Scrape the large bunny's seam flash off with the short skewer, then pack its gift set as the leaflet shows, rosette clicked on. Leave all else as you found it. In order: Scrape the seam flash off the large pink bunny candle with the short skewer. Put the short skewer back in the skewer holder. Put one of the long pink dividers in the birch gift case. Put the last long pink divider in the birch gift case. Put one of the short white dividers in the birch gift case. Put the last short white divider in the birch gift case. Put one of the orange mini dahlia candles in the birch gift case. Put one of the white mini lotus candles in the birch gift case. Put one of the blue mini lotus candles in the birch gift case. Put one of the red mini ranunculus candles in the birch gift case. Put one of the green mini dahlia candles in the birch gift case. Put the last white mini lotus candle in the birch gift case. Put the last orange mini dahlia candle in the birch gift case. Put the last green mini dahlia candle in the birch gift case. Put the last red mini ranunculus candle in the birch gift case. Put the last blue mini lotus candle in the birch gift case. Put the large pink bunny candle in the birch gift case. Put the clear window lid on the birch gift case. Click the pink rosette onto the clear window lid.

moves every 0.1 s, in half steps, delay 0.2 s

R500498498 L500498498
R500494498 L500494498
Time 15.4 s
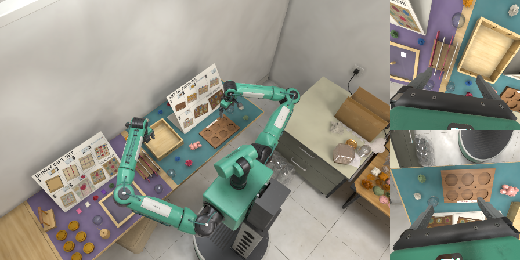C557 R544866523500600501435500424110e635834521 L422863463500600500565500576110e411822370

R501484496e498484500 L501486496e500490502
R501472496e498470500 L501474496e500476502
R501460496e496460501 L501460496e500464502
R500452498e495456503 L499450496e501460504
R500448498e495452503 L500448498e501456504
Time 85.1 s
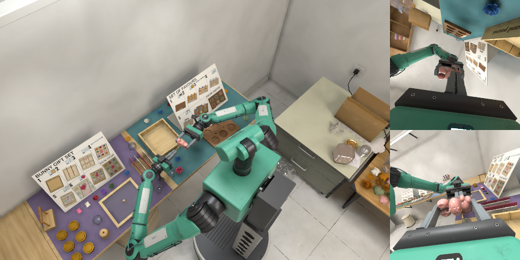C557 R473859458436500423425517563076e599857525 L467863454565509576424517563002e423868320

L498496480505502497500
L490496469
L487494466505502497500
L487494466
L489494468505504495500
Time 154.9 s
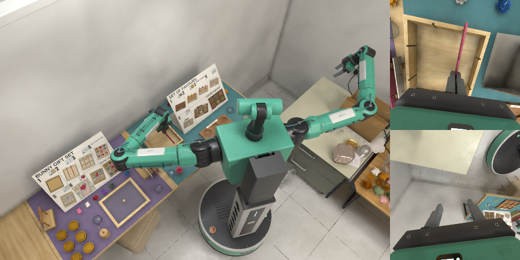C557 R720842577459589518459500409062e719810478 L443891502497600505578500563002e402821418

L500504498500502500500
L497508496
L497510496
L498510498
L500510498
L500508498
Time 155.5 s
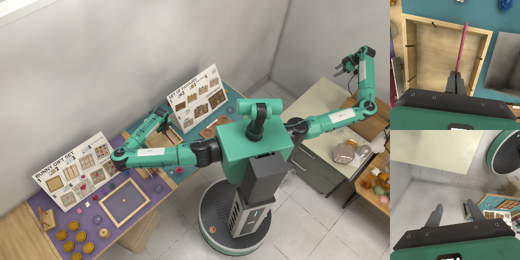C557 R720842577459589518459500409062e719810478 L443893502496600505579500562002e402821418

L500506498
L500508498
hold
hold
hold
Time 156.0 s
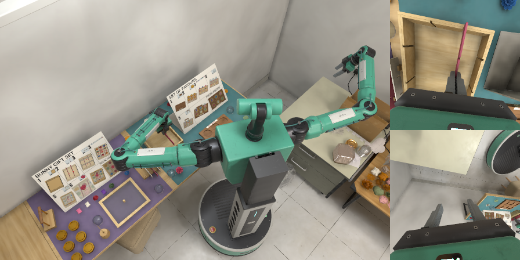C557 R720842577459589518459500409062e719810478 L443894502497600504578500562002e402822418

L501504496
L503506493
L503506493
L501506496
L499508496
L499510496
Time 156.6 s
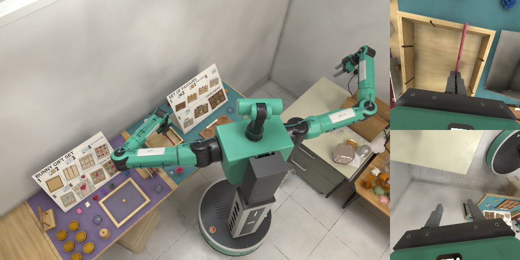C557 R720842577459589518459500409062e719810478 L443895502497600504579500562002e402822418

L499512496
L499514496
L499516496
L499518496
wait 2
L503510495
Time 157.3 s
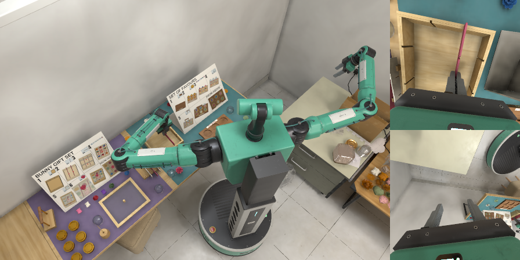C557 R721842577459589519459500409062e719810479 L443895502497600505579500562002e402822418

L503504495
L505504495502500500500
hold
L503508495
L501512496
L502516498
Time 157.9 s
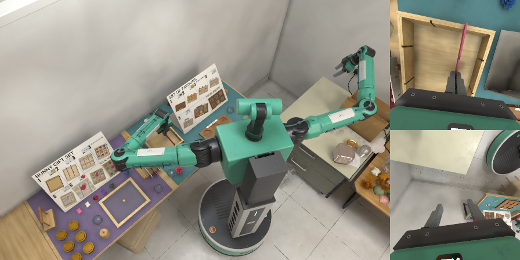C557 R720842577459589518459500409062e719810478 L443895502497600505579500562002e402822418

L502518498
hold
hold
hold
hold
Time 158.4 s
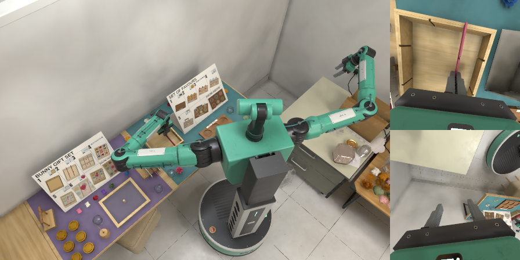C557 R720842577459589518459500409062e719810479 L444897502496600506578499562002e402823418

L499496496
L501492496
hold
L502498498
L502502498
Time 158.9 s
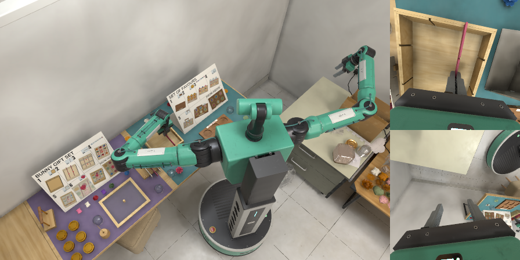C557 R720842577459589518459500409062e719810479 L444896501496600505578499562002e402822418

L500506498
L500508498
L500508498
hold
hold
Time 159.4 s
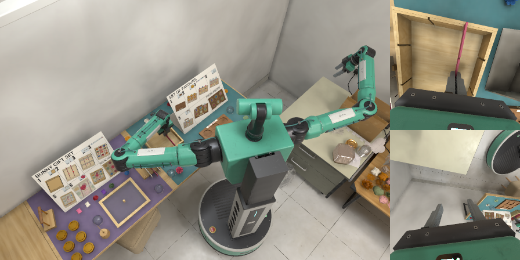C557 R720842577459589518459500409062e719810478 L444898501497600505578499562002e402823418

hold
L497506496498500498500
L497514496497500496500
L498518498497500496500
L498520498495500497500
L498520498
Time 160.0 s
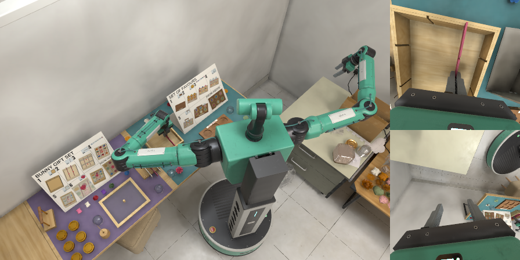C557 R720842577459589518459500409062e719810478 L444900501498600504578499562002e403824419

L498518498498500498500
L500516498
L500514498
L500510498
L500506498
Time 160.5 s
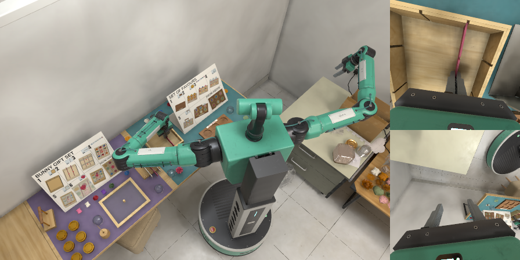C557 R720842577459589518459500409062e719810478 L444905501500600501579500562002e403826421

L500504498
hold
hold
L500506498500500500518
hold
hold
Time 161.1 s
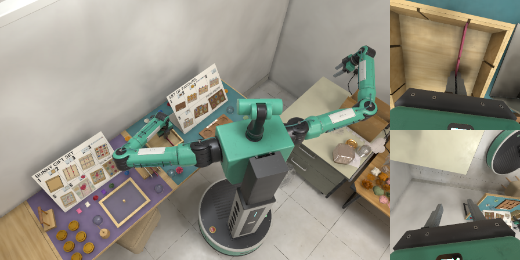C557 R720842577459589518459500409062e719810479 L444906501499600501578500562012e403826421

hold
hold
hold
L498484498
L498468498
L500448498
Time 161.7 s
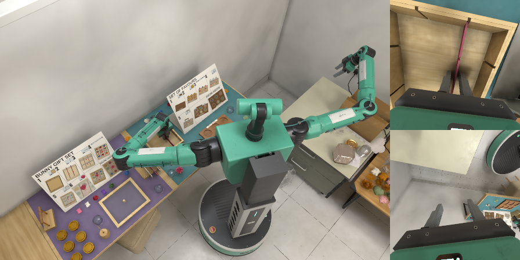C557 R720842577459589518459500409062e719810478 L444905501499600501578500562020e403826421

L499434496
L496422493
L490418484
L474426454500498498500
L457444423
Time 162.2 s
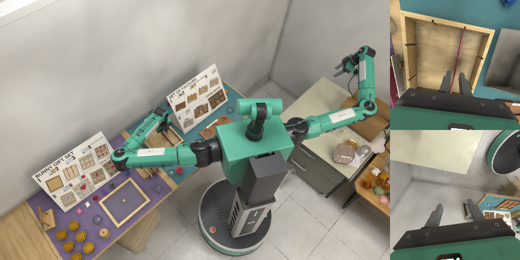C557 R720842577459589518459500409062e719810478 L443886499499600501579500562020e402820416

L445468403
L442488396498498500500
L441498394e531448381
L441502394e540450388
L444504397500498500500e546452398
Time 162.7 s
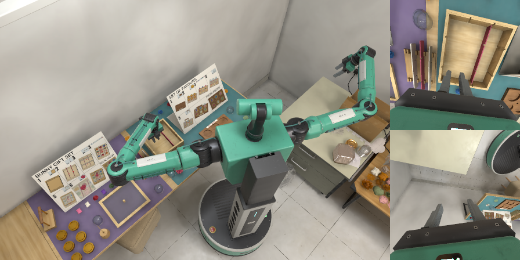C557 R720842577459589519459500409062e719810478 L428880473500600501577500563020e407805387

L449512404
L459528423
L471540447498498500500
L482540471
L491532486
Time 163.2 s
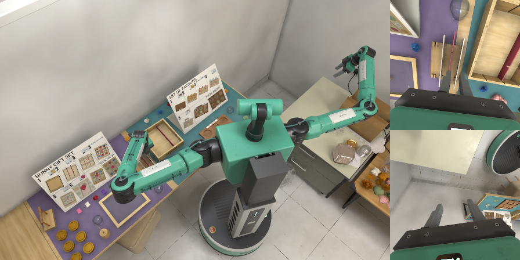C557 R720842577459589519459500409062e719810479 L418887453500600500576500564020e417795368

L496518493
hold
hold
hold
hold
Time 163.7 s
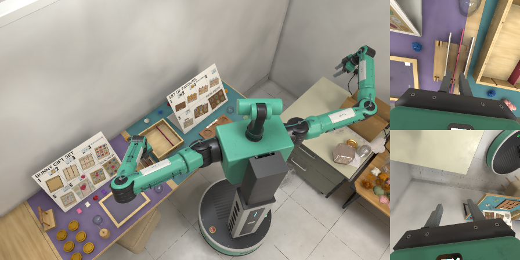C557 R720842577459589518459500409062e719810479 L417890452499600500576501565020e417795368

hold
L500516498
L500536500
L500552500
L500558500502500498500
L500552498e488518519
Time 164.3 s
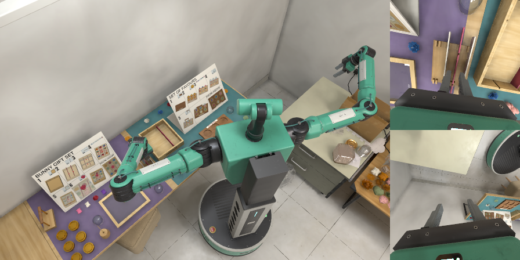C557 R720842577459589518459500409062e719810479 L417897453500600500576501565020e415796372

L500538498
L500518498
hold
L500500498
L500500498500500500480
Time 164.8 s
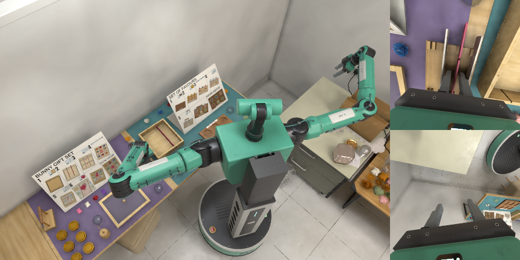C557 R720842577459589518459500409062e719810479 L417905453501600500576499565020e413799375

hold
hold
hold
hold
hold
L500490498
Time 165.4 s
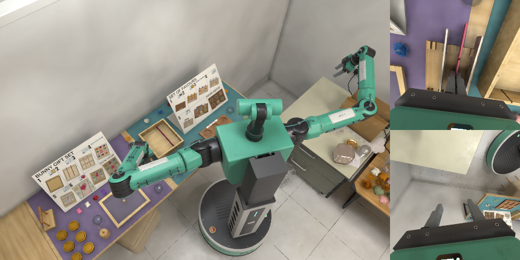C557 R720842577459589518459500409062e719810479 L417905453501600500576499565002e413799375

L500476498
L500462498
L500450500
L504438509500500502500
L507434525502502502500
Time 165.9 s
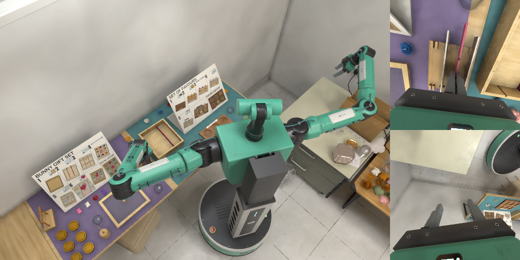C557 R720842577459589518459500409062e719810479 L417898453500600500576499565002e415797372

L521452561504502501500
L532474595505502503500
L540492616503502504500
L541500618502504502500
L535502601504502501500
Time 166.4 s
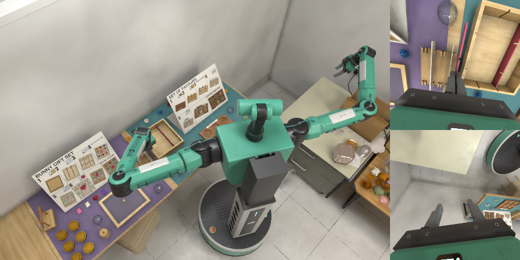C557 R720842577459589518459500409062e719810479 L423887471498600503577500563002e409803383

L529504580505502503500
L519514551
L512522526
L504516509502500500500
hold
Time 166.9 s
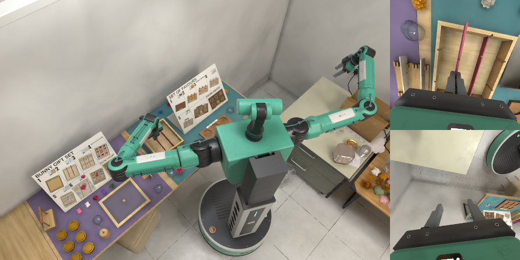C557 R720842577459589518459500409062e719810479 L430891491497600505578500562002e403813402

hold
hold
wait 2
L498504498
L497508496
L497510496
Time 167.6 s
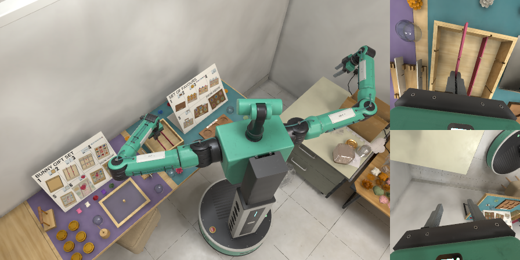C557 R720842577459589518459500409062e719810479 L430892491497600505578499562002e403814402

L498508498
L500508498
L500508498
L500508498
L500506498
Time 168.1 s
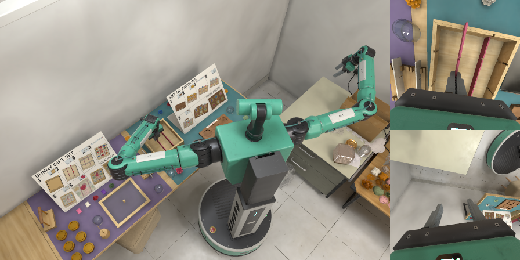C557 R720842577459589518459500409062e719810479 L430894491497600505578499562002e403814403

hold
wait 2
L501500496
L501502494
L501504496
L500506498
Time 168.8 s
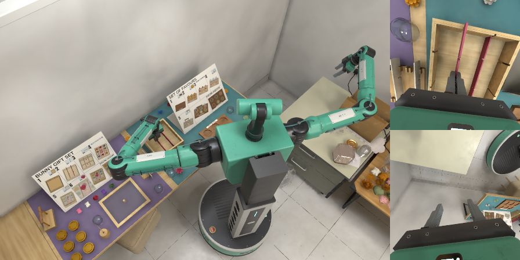C557 R720842577459589518459500409062e719810479 L430895491497600505578499562002e403814403

L500506498
L500504498
L500504498
L500506498
L500506498
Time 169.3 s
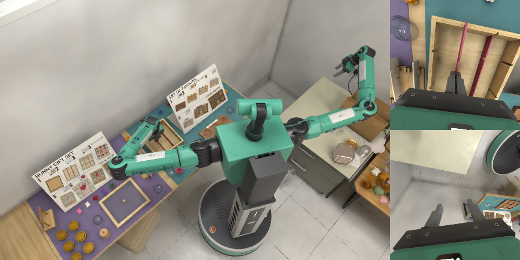C557 R720842577459589518459500409062e719810479 L430897491497600505578499562002e403815403

L500504498
hold
hold
hold
L500506498500500498500
L498514498497500496500
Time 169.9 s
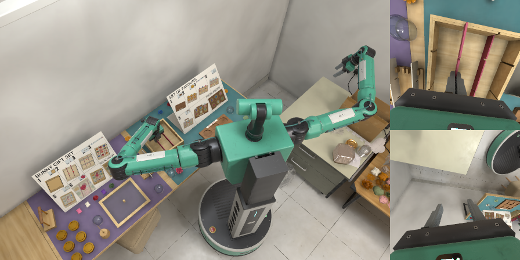C557 R720842577459589518459500409062e719810479 L430898491497600505578499562002e403815403

L498518498495500497500
L500520498495500497500
L500520498
L500518498498500498500
L500514498
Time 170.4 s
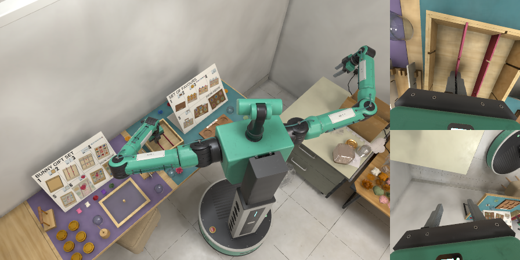C557 R720842577459589518459500409062e719810479 L430903491500600502578499562002e403817406

L500512498
L500510498
L500508498
hold
hold
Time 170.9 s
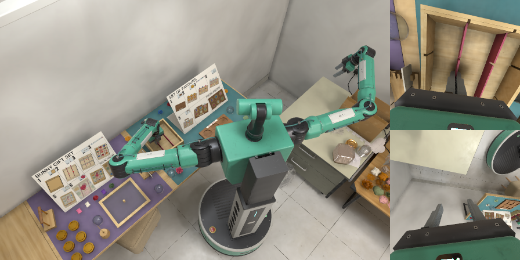C557 R720842577459589518459500409062e719810479 L430906491500600500578499562002e403818407

hold
L500502498502500502518
hold
hold
hold
hold
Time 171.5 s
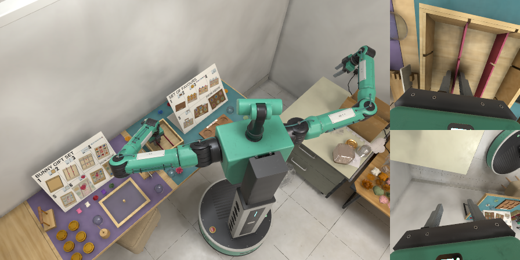C557 R720842577459589518459500409062e719810479 L430906491500600501578499562020e403818407

hold
L500486498
L498470498
L498450498
L500432498
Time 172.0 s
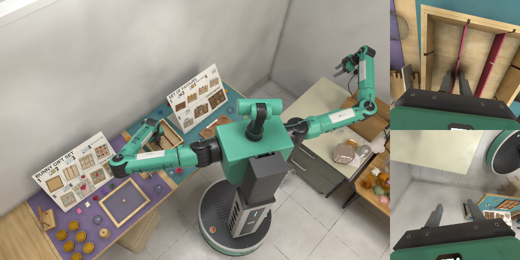C557 R720842577459589518459500409062e719810479 L430902491500600501578500562020e403817406

L500416498
L500404498
L498392488
L494388473500498498500
L486414433e515468425
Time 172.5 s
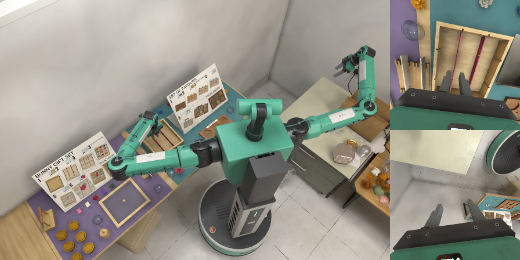C557 R720842577459589518459500409062e719810479 L430880490500600501578499562020e403812400

L478450396498498500500e531466392
L476478374e547460374
L475494370500498498500
L476502372500498498500
L475508381
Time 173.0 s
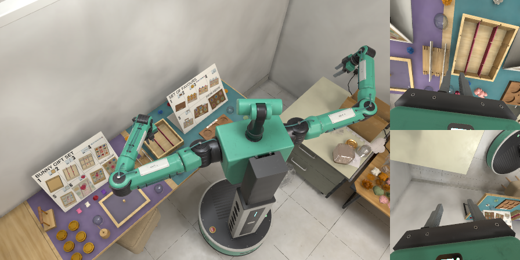C557 R720841577459589519459500409062e719810478 L425868461500600501577499564020e414801372

L480524404498498500500e563474420
L488542431
L491544459
L493534477500498500500
L496520491
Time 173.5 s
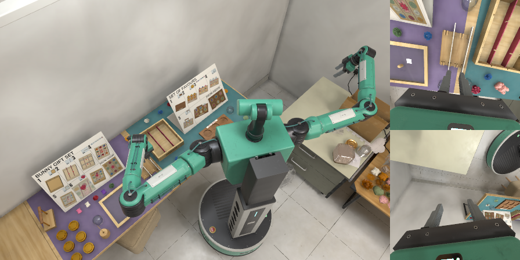C557 R720842577459589518459500409062e719810479 L421875442500600500577500564020e429794353

hold
hold
hold
hold
L492512502
L485528507
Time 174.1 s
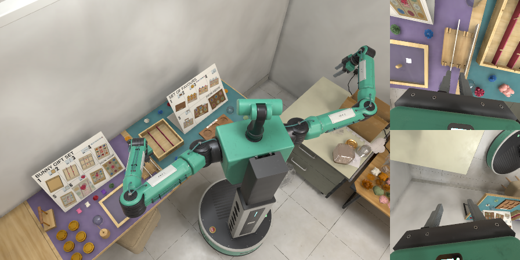C557 R720842577459589518459500409062e719810479 L421878441500600501576500565020e429794352

L477546515
L469558519
L467566519e466524542
L469570519500500500500
L478566513
